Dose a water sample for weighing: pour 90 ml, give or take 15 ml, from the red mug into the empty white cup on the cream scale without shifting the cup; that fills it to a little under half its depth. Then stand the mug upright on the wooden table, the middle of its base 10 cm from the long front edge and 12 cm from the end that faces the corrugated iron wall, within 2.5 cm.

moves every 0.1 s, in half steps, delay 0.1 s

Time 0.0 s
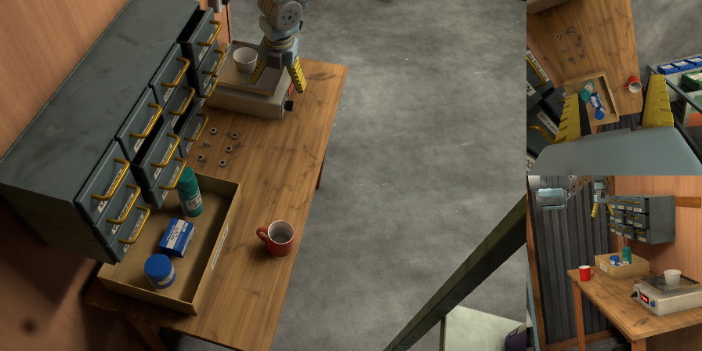C555 R511695456500600500596500473092e560633484

hold
B503500500
B511500500
B522500500
B534500500
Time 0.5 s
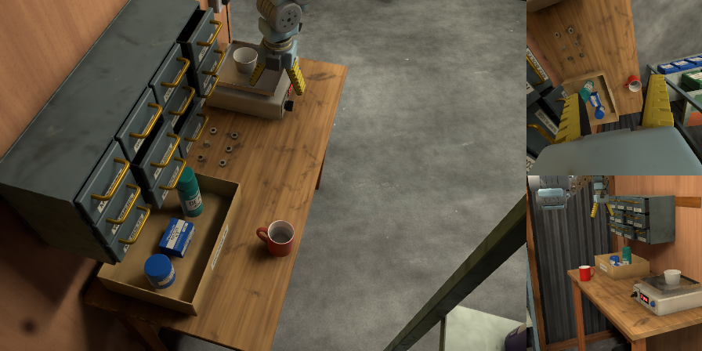C555 R510695454500600500596500473092e560633483

B544499500
B552499501
B558500501
B562500500
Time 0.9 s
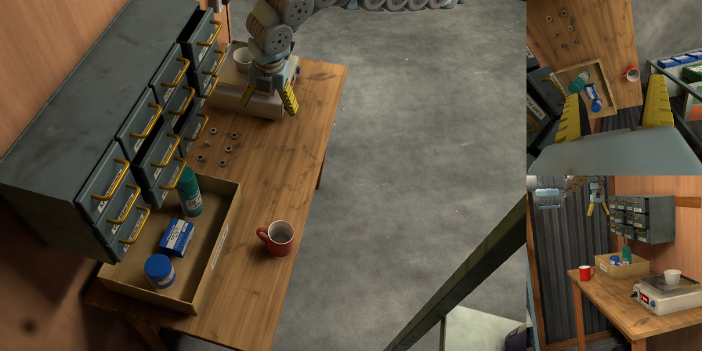C555 R504695434500600500596500473092e555633465

B565499500
B566499500
B564499501
B561499501
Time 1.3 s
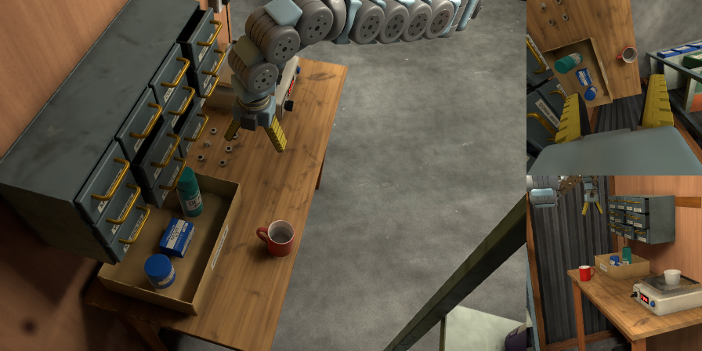C555 R496695406500600500596500473092e547633438

B556499500
B550500500
B541500500
B531499500
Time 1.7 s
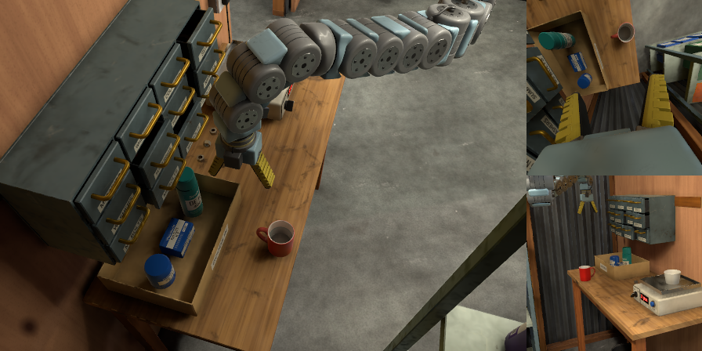C555 R490695383500600500596500473092e540632414

B521499500
B510500500
hold
hold
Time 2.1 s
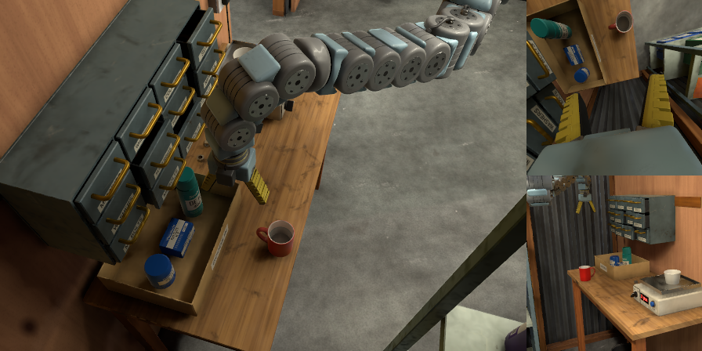C555 R488695376500600500596500473092e537632404

hold
hold
hold
R493514496501494504500
R482534490503488511500
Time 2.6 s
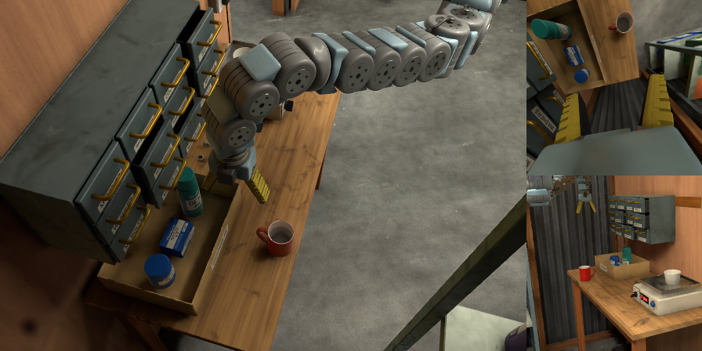C555 R488695376500600500596500473092e537633404

R473556487507482519500e517554478
R466570483509474526500
R468576482511470531500
R467580484511468533500
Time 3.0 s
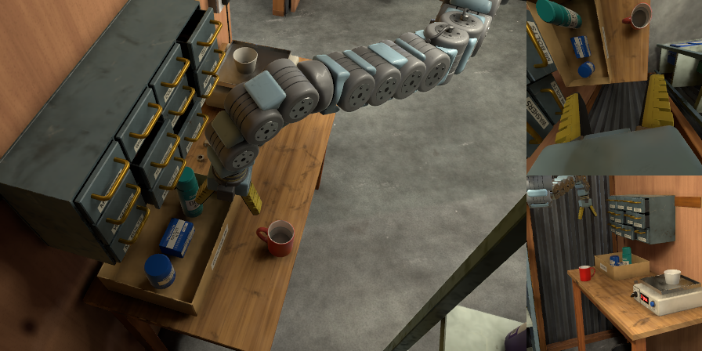C555 R482706373488599504598513487092e539643400

R476578488514466529500
R482572497514466528500
R490564497514466528500
R499562504515468526500
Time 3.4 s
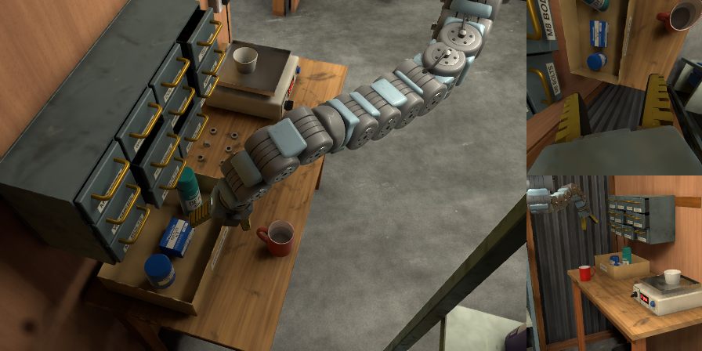C555 R477722371466594507594533513092e546667398

R504558508516468522500
R509554511519468521500
R516550516519468521500
R523550520517466518500
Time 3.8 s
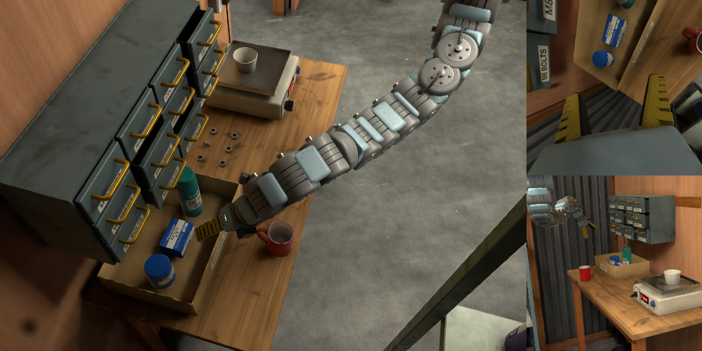C555 R477734372449586508581544540092e553690403

R526550525517466518500
R530546526517466518500
R537546528520466517500e540586565
R540548532520464517500e549586566
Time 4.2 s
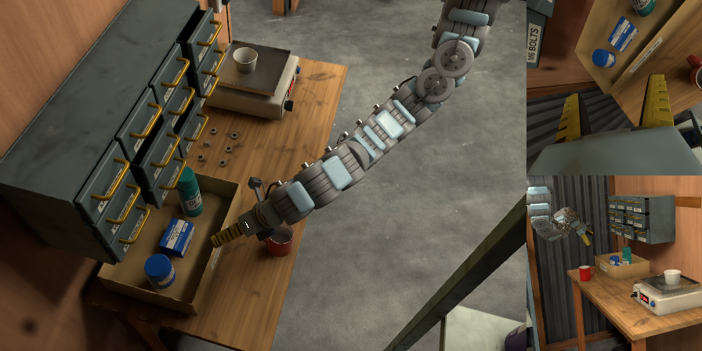C555 R483745377436577505561547564092e560710416

R546548533518464516500e554586574
R550548541519462519500e565588575
R554544540519460519500e575584576
R557546545519460519500e584578581
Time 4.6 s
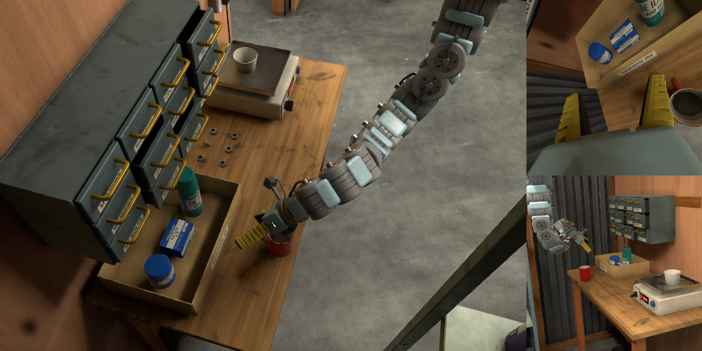C555 R493754384427568496534542584092e573729431

R558546548519462519500e584570587
R561542546517462520500e569558599
R562542544517462518500e555546612
R563544547517460518500e546536619
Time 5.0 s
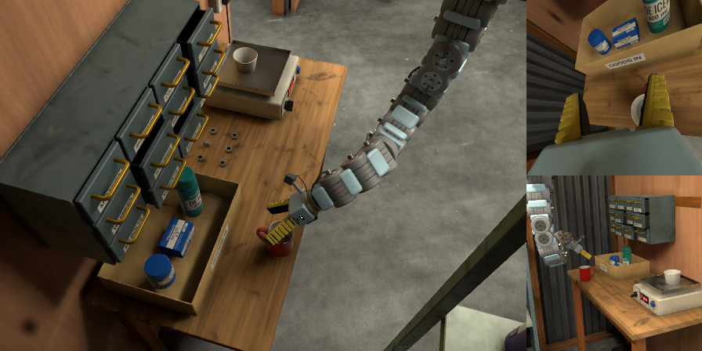C555 R507764394421559482502531595092e590744450

R567546546517460518500
R572546550517460518500
R573546548517458518500
R567544546515462517500
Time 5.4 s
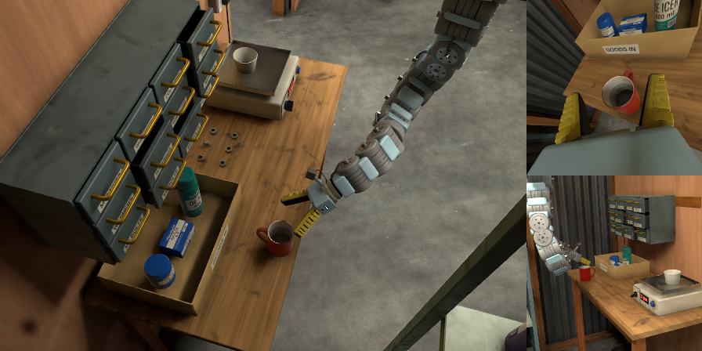C555 R520771403421552468474518595092e599750476

R559538539514466515500e527500594
R544528528510474509500
R528518519506482506500
R512508508
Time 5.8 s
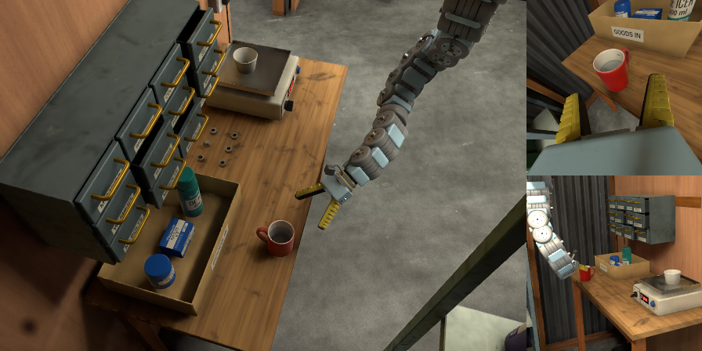C555 R535781413426548453447502585092e605750497

hold
hold
hold
hold
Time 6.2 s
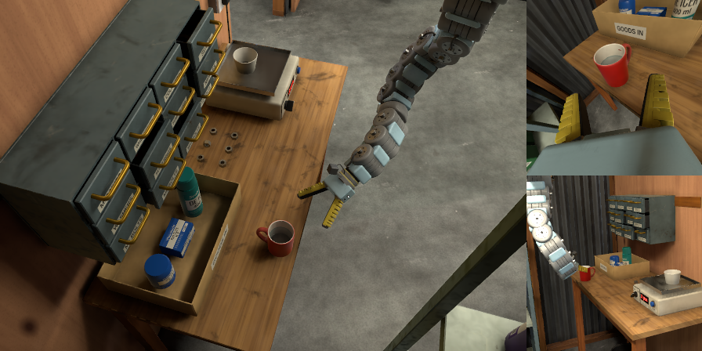C555 R537782414427547451444500583092e606749500

hold
R488508492
R474518481
R459526470
R448534465
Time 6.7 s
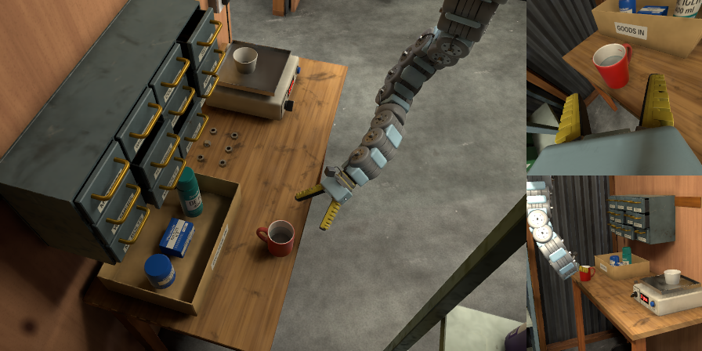C555 R534783412427547450444500583092e604750497

R443536461
R442538459
R443536461e469514444
R448532465
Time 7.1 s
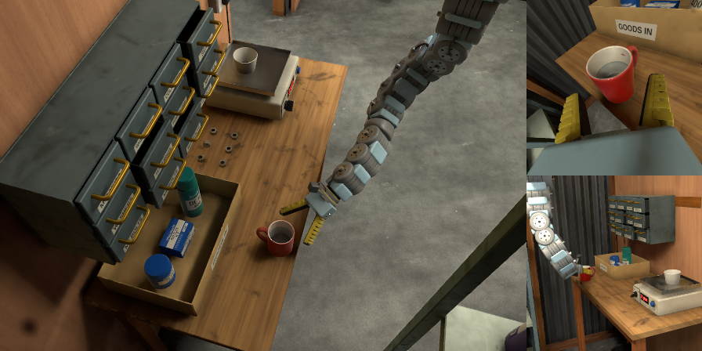C555 R522792404427547451444500583092e596754486

R462528475
R474518483
R488508490
hold
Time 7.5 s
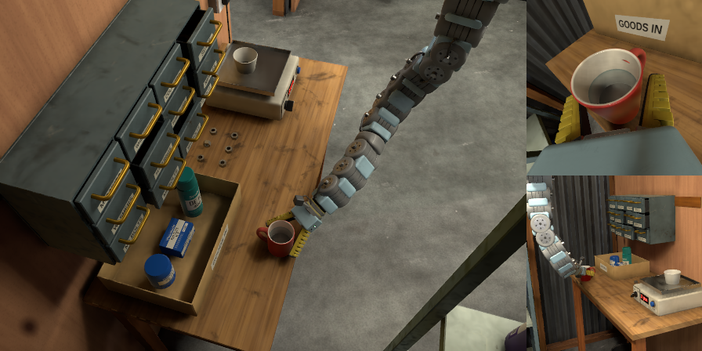C555 R513797398427547450444500583092e591756477

R499502502
R499502502500500500474
hold
hold
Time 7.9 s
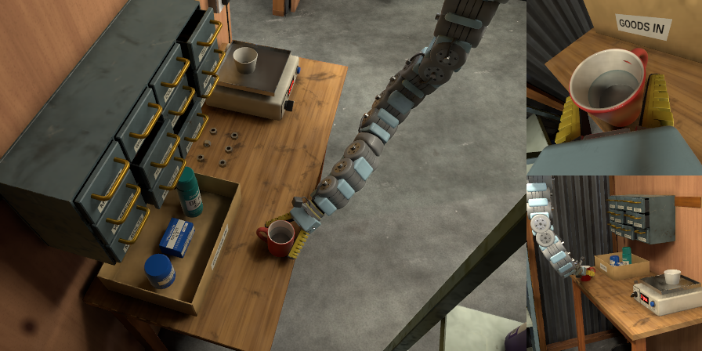C555 R512798397427547450444500583091e590756476

hold
hold
hold
R500496500
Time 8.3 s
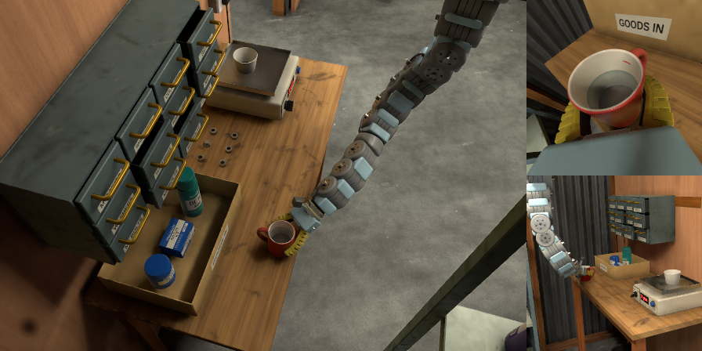C555 R512798397427547451444500583073e590756476

R500484500e500484500
R500468500e500468500
R499454497e499456502
R500444500e496452505
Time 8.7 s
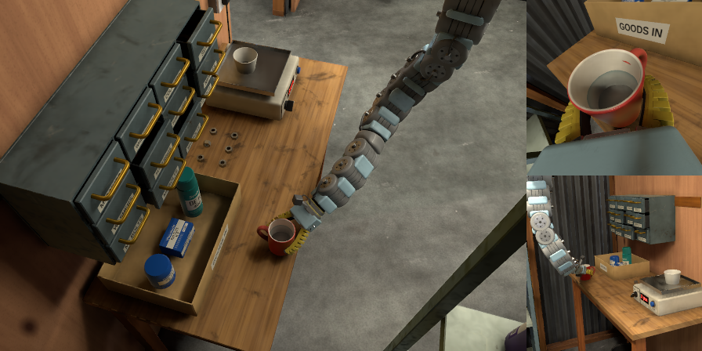C555 R512794397427547450444500583073e590752476

R500444500e496452505
R501452498e499456502
R501458498e500460500
R501458498e500460500
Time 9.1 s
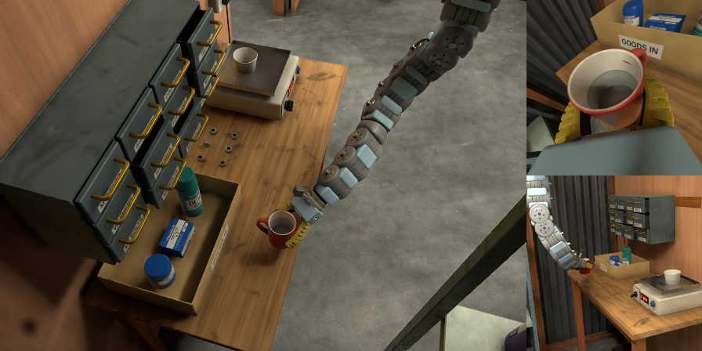C555 R512783398427547451444500583073e590742477

R500458500e500460500
R501458498e500460500
R500462500e503462499
R498472499e506468495
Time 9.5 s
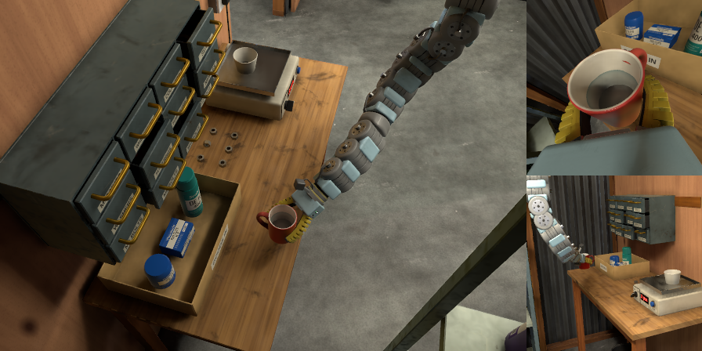C555 R513775398427547451444500583073e590733477

hold
R500498500
hold
hold
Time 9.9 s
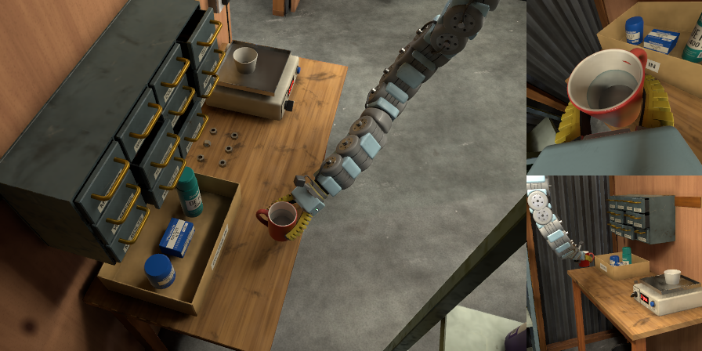C555 R512772397427547450444500583073e591730476

hold
R498496512500502500500
R494494527500506500500
R490492545502510501500
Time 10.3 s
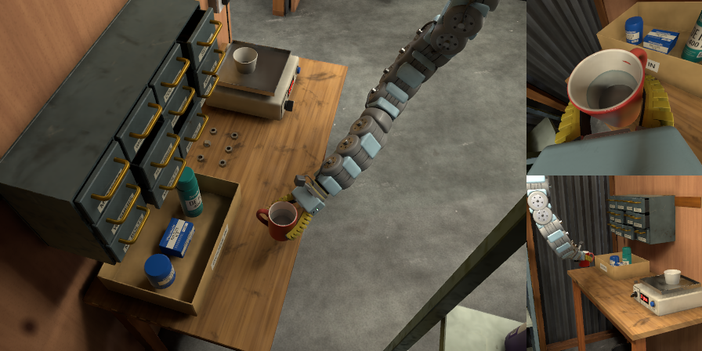C555 R512771398427547451445500583073e591730477

R488490559499514502500
R484488577499520502500
R482488591500524500500e525500535
R480486598500526500500
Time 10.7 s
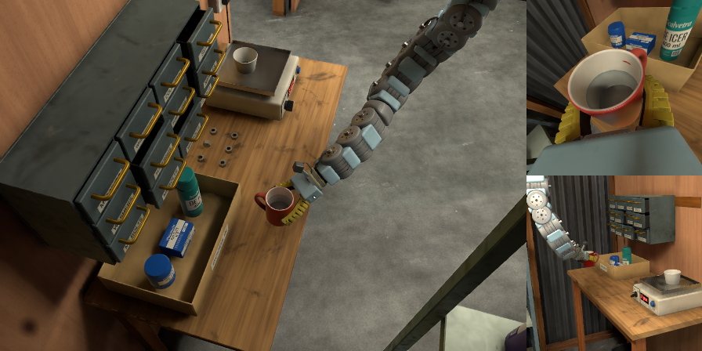C555 R510770411422547459454500589073e593729484

R482486603499526502500
R482486605501528503500
R481488607502530501500e522498530
R482486605499530502500e521498526
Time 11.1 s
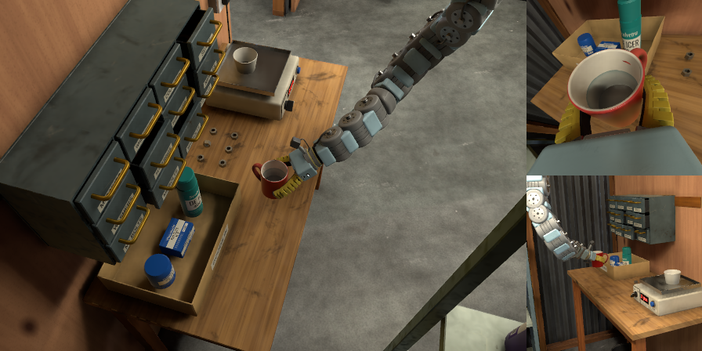C555 R506767434415547475472500596073e598728493

R484484604499528502500e519496527
R485486607502530501500
R485486608502530501500
R485486607499530502500
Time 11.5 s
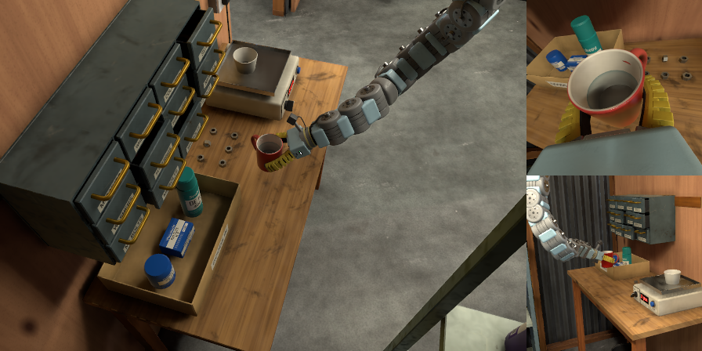C555 R503764457412547494493500600073e601727500

R487486607499532502500e507494517
R487484607500532500500e504494514
R488484605500532500500e498492514
R487484603495532496500e491490514
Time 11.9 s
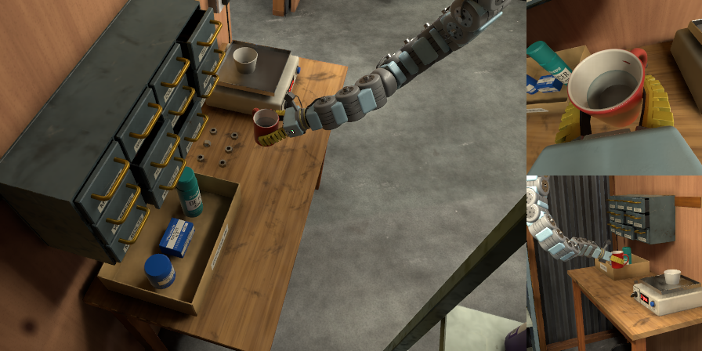C555 R500762481413547514516500599073e603725505

R490486599492534493500
R491486596490534493500
R492488592488532490500
R491488589487532489500
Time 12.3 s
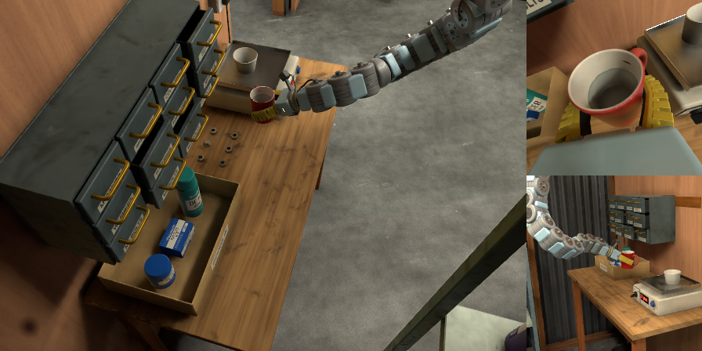C555 R498759502421552531539505592073e600722509

R490484587487534488500e462482507
R492484586488534486500e458482506
R492486586490532486500e455480511
R492490586490532484500e448480513
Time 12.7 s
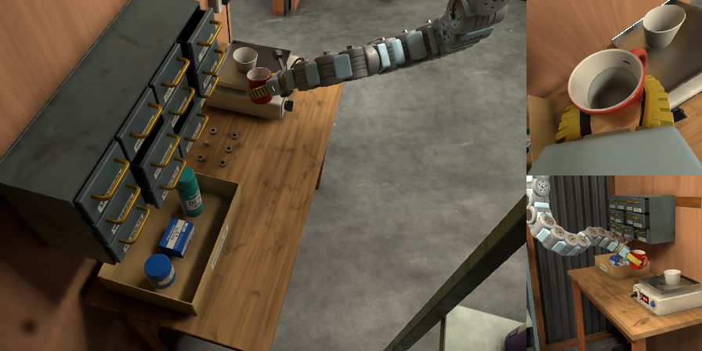C555 R496757522435563543561509579073e593718512

R494492580490530484500
R495498576490530484500
R495502570490528484500
R499508556492522485500
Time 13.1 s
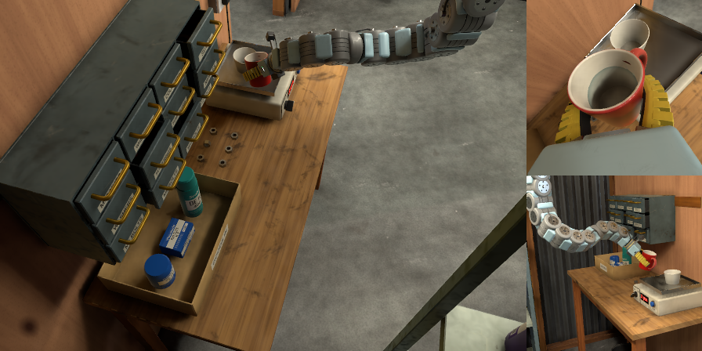C555 R495756540454573551578506562073e581713515

R501510544495518488500
R501506530497512491500
R500502519497508495500
R501500509499504497500
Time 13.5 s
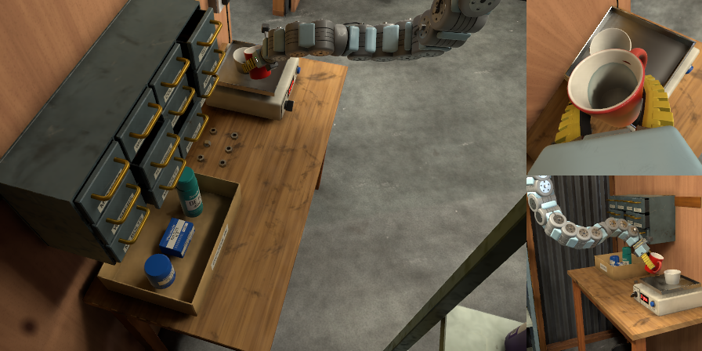C555 R495758550468579552586501551073e573710518

hold
hold
hold
hold
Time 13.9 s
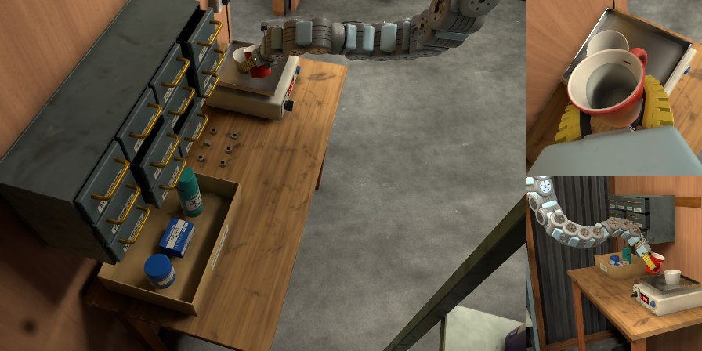C555 R495759552470580552587500549073e572710518

hold
R496496505497500497500
R491494510491500495500
R486490519486500491500
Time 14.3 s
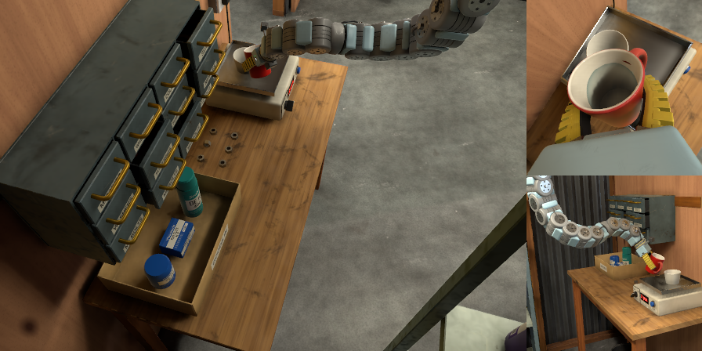C555 R495759552471581552587500549073e571710518

R485486522481500488500
R483482526475500486500
R486484525469500484500
R488484517469500484500
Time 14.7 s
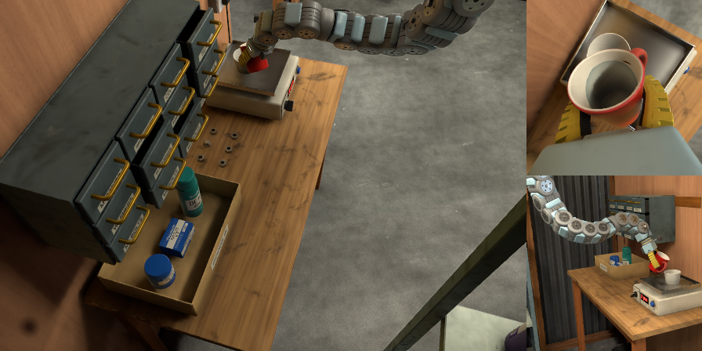C555 R493757556477588542587500549073e563704524

R495492509468500482500
R500502500468500482500
R500502494470500482500
R505504489475500486500
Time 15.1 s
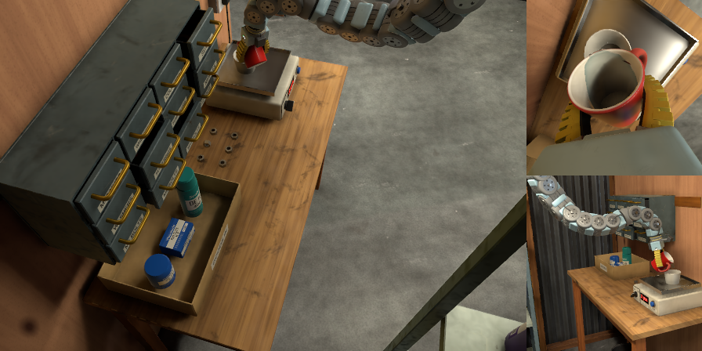C555 R491756559491598516587500549073e551694531

R503502490482500490500
R504504493488500492500
R499498497491500495500
R497496501493500496500
